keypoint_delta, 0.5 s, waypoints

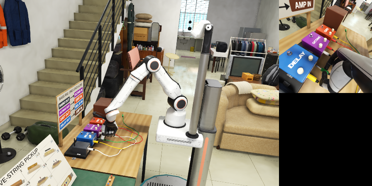R -216 874 1408, -23 94 -23, 8 26 96, 0, tips 27 51 154, 26 80 157, 9 64 89, -15 61 79, -32 59 72. Base. Camera 910, 2 33 95, 100 -6 0

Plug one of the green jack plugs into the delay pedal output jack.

R491500501t501508496i502492496m500500500r501501499l501500500 B500500500
